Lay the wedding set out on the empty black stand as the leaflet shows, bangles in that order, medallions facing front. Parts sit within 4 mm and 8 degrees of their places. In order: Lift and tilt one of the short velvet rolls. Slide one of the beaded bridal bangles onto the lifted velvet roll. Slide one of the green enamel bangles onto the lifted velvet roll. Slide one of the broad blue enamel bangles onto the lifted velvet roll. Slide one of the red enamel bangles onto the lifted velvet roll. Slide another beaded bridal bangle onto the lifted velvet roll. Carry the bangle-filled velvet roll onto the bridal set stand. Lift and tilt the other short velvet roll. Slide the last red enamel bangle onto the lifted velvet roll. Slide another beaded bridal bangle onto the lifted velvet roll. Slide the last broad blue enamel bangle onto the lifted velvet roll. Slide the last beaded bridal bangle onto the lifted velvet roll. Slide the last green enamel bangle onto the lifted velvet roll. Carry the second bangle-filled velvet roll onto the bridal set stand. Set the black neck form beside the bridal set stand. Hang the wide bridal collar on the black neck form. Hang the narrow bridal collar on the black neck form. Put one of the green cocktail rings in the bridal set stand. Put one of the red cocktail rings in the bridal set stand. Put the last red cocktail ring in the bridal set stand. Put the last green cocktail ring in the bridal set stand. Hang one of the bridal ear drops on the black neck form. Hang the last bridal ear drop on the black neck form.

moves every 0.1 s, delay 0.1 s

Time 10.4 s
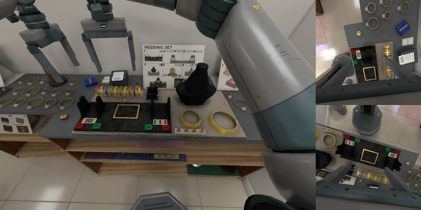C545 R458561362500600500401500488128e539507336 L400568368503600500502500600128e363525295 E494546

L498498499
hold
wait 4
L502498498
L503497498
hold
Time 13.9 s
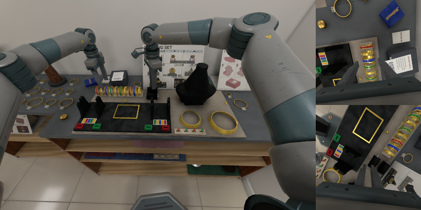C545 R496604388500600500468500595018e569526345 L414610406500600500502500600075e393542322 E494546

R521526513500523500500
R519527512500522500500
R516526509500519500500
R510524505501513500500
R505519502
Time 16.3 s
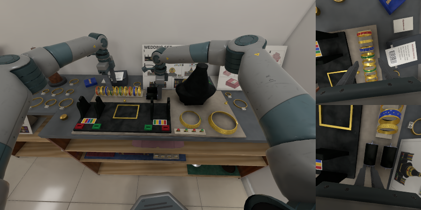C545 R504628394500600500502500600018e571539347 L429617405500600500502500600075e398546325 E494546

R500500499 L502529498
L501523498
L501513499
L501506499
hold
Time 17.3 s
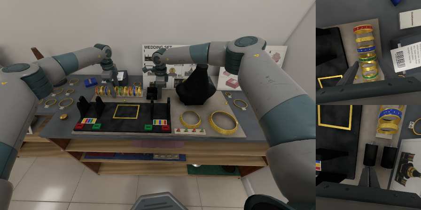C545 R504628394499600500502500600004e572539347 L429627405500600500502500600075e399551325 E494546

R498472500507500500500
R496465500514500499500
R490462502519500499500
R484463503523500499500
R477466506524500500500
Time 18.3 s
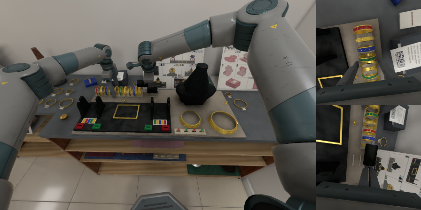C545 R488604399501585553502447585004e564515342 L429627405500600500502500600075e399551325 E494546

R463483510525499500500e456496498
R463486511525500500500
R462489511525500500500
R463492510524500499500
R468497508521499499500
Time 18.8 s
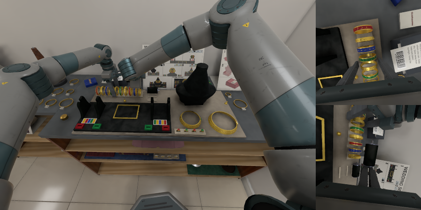C545 R472599404502560580501420560004e544516341 L429627405500600500502500600075e399551325 E494546

R476501506517499500500
R487502503
R496501501505500501500
hold
hold
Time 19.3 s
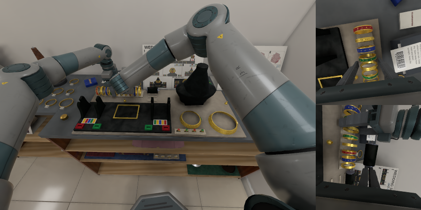C545 R465599406501547588501412547004e536520341 L429627405500600500502500600075e399551325 E494546

hold
hold
L501499499500500500482
hold
hold
hold
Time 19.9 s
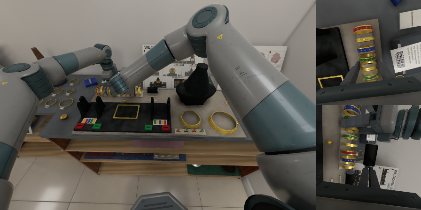C545 R465599406501547588501412547004e536521341 L429627405500600500502500600062e399551325 E494546

L501496499500500501495
L501491499
L501481499
L501468498
L501456498
L501447498
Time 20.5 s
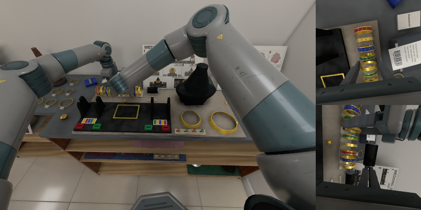C545 R465599406501547588501412547004e536520340 L430620405500600500502500600062e399546325 E494546

L505448498
L511454498
R501499499 L521468498
L532482498
L541492498500499501500
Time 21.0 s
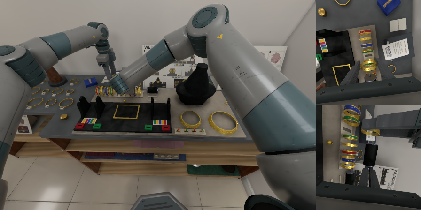C545 R465599406501547588501412547004e536521341 L433602405500600500502500600062e403538326 E494546

L546498497
L546499497
L543500497
L536500497
L528500498
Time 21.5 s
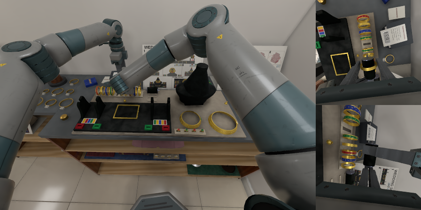C545 R465599406501547588501412547004e535521341 L452601405499600500501500600062e413537330 E494546

L518499498
hold
L503500498
L501502499
L500503499
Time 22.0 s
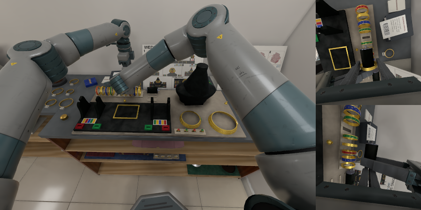C545 R465599406501547588501412547004e535521341 L458601404499600500501500600062e416537330 E494546

hold
hold
hold
L501499498501500500513
hold
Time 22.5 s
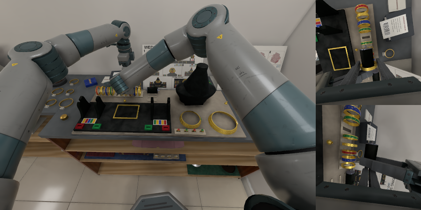C545 R465599406501547588501412547004e535521341 L458602405499600500501500600067e416538330 E494546

hold
hold
L500499499
L495502499
L489507499
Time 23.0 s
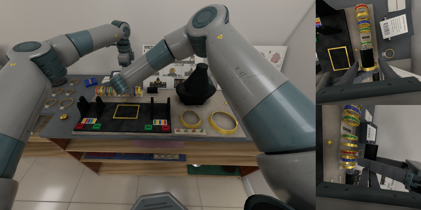C545 R465599406501547588501412547004e535521341 L457602405499600500501500600075e415538330 E494546

L479514499
L470521499
L460527499500501500500
L455531500
L452532500
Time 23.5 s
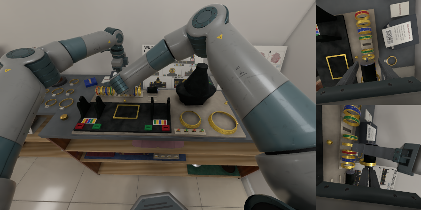C545 R465599406501547588501412547004e536521341 L444612405499600500502500600075e406543328 E494546

L452532500
Re500504501 L455531499e481517493
L459527499e485516494
L469521499e491513496
L478514500500501500500e496511497
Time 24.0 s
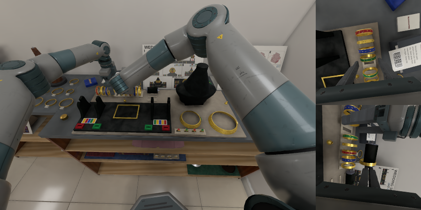C545 R465599406501547588501412547004e536521341 L425625405499600500502500600075e397550324 E494546

L489507500e501505500
Re496500499
L500499498
hold
hold
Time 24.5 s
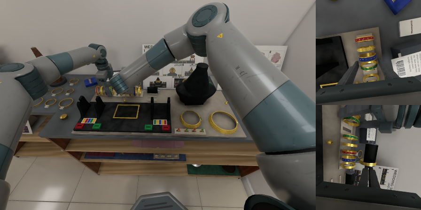C545 R465599406501547588501412547004e535520340 L422627405500600500503500600075e396550324 E494546

L501499499
L501499499500500500483
hold
hold
hold
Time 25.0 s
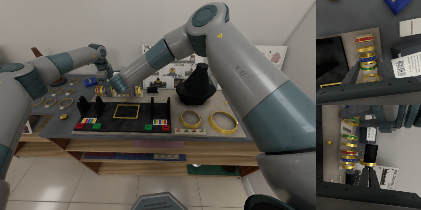C545 R465599406501547588501412547004e535520340 L422627405500600500503500600062e396550324 E494546

L501496499
L501491499501500500495
L501481499
L501469498
L502457498500499500500
L502448498
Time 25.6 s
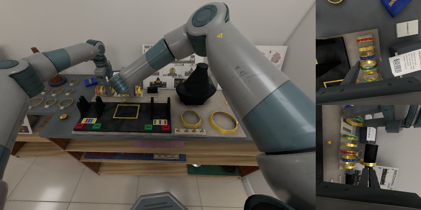C545 R465599406501547588501412547004e535520340 L422618405500600501503499600062e395546323 E494546

L507448498
L515454498
L528467498500500501500
L541481498
L551492497
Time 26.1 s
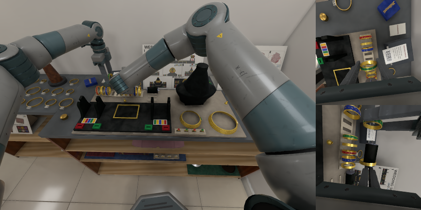C545 R465599406501547588501412547004e535520340 L429601405499600501502499600062e400537325 E494546

L556497497
L553498497
L547499497500499500500
L538499497
L528499498
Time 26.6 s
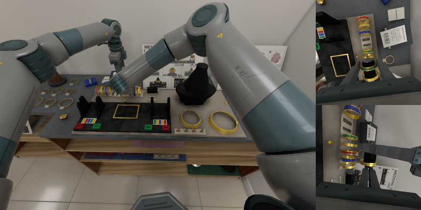C545 R465599406501547588501412547004e535520340 L450601405499600500501500600062e411536329 E494546

L517499499
L509499499
L503500498
L501502498
L501503498
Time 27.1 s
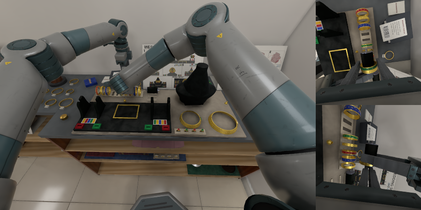C545 R465599406501547588501412547004e535520340 L455601405499600501501499600062e413536329 E494546

hold
hold
hold
hold
L500499499500500500513
hold
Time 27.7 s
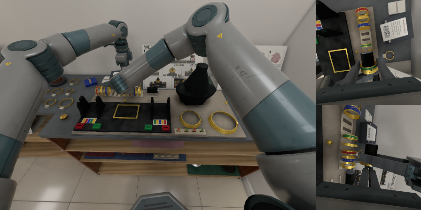C545 R465599406501547588501412547004e535520340 L455602405499600500501500600070e413537330 E494546

hold
hold
L498501498
L493504498
L482511499
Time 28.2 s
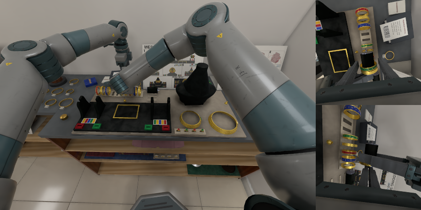C545 R465599406501547588501412547004e535520340 L454603405499600500501500600075e413537329 E494546

L470518500
L459524500
L452528500500501500500
L448531500
L447533500
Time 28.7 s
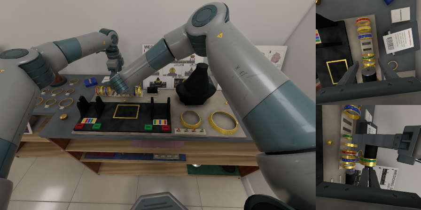C545 R465599406501547588501412547004e535520340 L437613405499600500502500600075e403543327 E494546

L448531500
L452529500500501500500
L459524500
L470518499
L481510499500500500500
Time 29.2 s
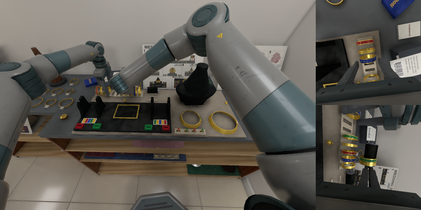C545 R465599406501547588501412547004e535520340 L417625405500600500503500600075e394550323 E494546

L492504499
hold
hold
hold
L501499499500500500483
hold
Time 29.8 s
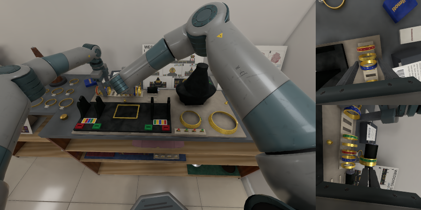C545 R465599406501547588501412547004e535520340 L415627406500600500503500600074e394551323 E494546

hold
hold
L501496498500500500495
L501491498
L501480498
L501467499
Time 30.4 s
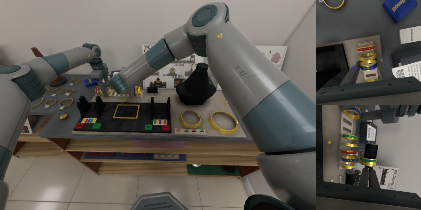C545 R465599406501547588501412547004e535520340 L415625405500600499503501600062e394550323 E494546

L502455499
L502447498500499501500
L508448498
L517455498
L531468498
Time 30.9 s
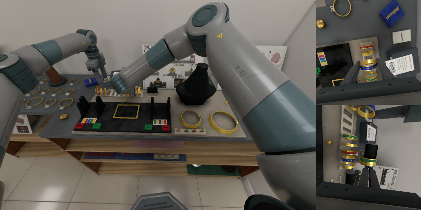C545 R465599406501547588501412547004e535520340 L416607406499600500502500600062e395540323 E494546

L545482497
L555492497
L560498496
L559499496
L555499497500499500500e533499511
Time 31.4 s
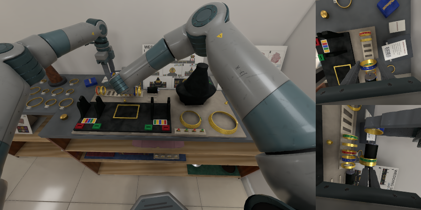C545 R465599406501547588501412547004e535520340 L436601405499600499502501600062e405537327 E494546

L545499497e529499509
L533499498e524499507
L520499498
hold
L504500498
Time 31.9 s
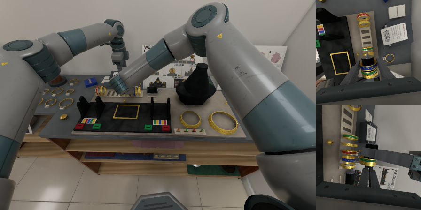C545 R465599406501547588501412547004e535520340 L451601405499600499501501600062e412536329 E494546

L501502498501500500500
L501503498
hold
hold
hold
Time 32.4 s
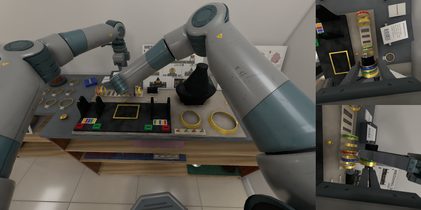C545 R465599406501547588501412547004e535520340 L451602405499600500501500600062e412537329 E494546

L501499499500500500513
hold
hold
hold
L499500498
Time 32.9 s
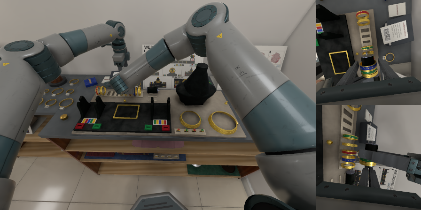C545 R465599406501547588501412547004e535520340 L451602405499600500501500600075e412537329 E494546

L494502499
L485506499
L474511499
L463516499
L453521500500501500500
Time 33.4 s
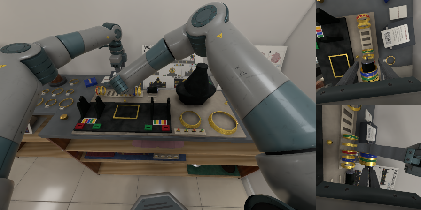C545 R465599406501547588501412547004e535520340 L444606405499600500501500600075e407539328 E494546

L447524501
L444526500
L443526500
L443525500500500500500
L443525500
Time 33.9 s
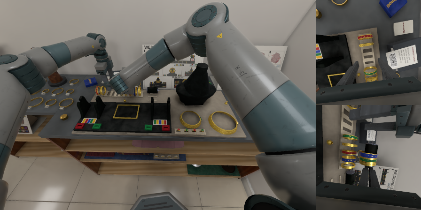C545 R465599406501547588501412547004e535520340 L420617405499600500502500600075e395546324 E494546

L446524500500501500500
L452521500
L463516500
L473511499
L485506499
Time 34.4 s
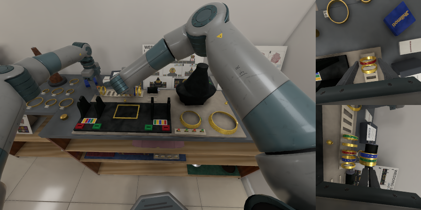C545 R465599406501547588501412547004e536520340 L401626406500600499503501600075e391551321 E494546

hold
hold
hold
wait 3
L502498498
hold
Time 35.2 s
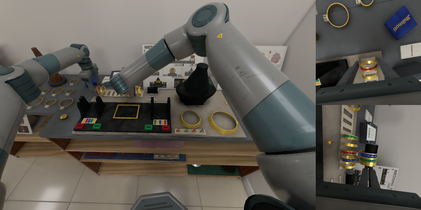C545 R465599406501547588501412547004e535520340 L399627406500600500503500600075e390552321 E494546

hold
hold
L501498499500500500483
hold
hold
hold
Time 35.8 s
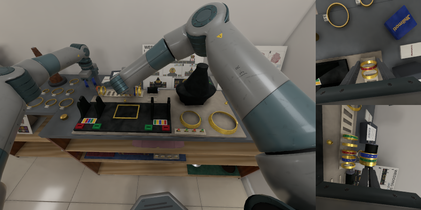C545 R465599406501547588501412547004e535520340 L399627406500600499503501600062e391552321 E494546

L501496498
L501490498500500500495
L501480498
L502467498
L502455498
L503446498
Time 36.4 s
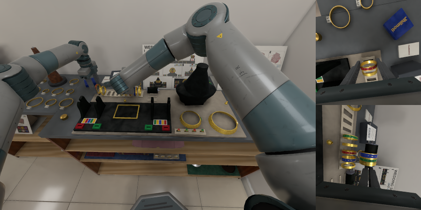C545 R465599406501547588501412547004e535520340 L399620406500600499503501600062e390547321 E494546

L509447498500499500500
L519456497
L533470497
L547484496
L557492497
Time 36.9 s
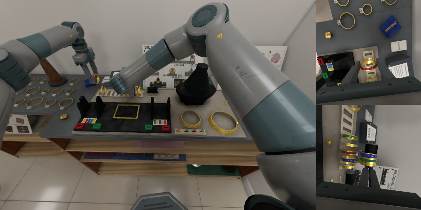C545 R465599406501547588501412547004e535520340 L406602406500600500502500600062e393538322 E494546

L562497496
L562499496500499500500
L562499496
L560499496e531497512
L556499497
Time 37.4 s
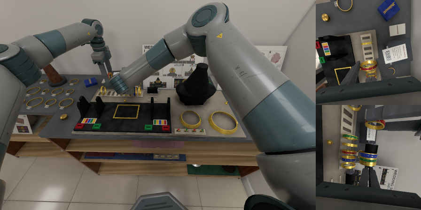C545 R465599406501547588501412547004e535520340 L431601405499600500501500600062e402537326 E494546

L546499498
L534499498500500500500
L520499498
L510499498
L503500498
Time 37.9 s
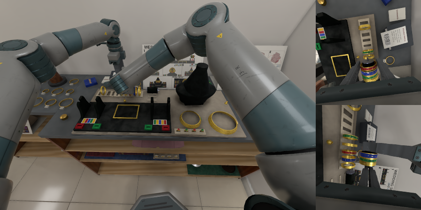C545 R465599406501547588501412547004e535520340 L447601405499600499501501600062e409536328 E494546

L501502499
L501503499
hold
L501500498
hold
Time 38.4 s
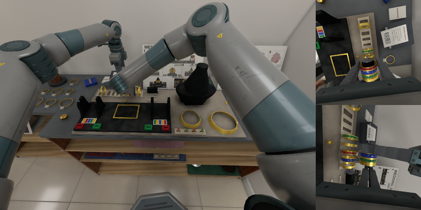C545 R465599406501547588501412547004e535520340 L447602405499600499501501600062e410537328 E494546

hold
hold
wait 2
L500499499
hold
hold
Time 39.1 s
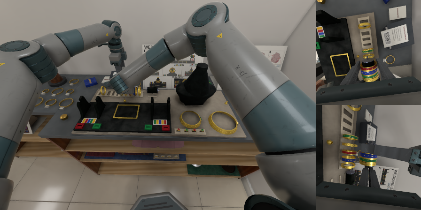C545 R465599406501547588501412547004e535520340 L447602405499600499501501600062e409537328 E494546

hold
L501499498500500500513
hold
hold
hold
L500500499
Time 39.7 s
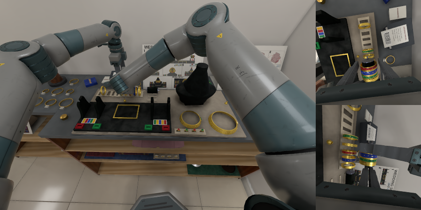C545 R465599406501547588501412547004e535520340 L447602405500600499501501600075e409537328 E494546

L495503499
L488507499
L475514499
L464521499
L454527500501500500500
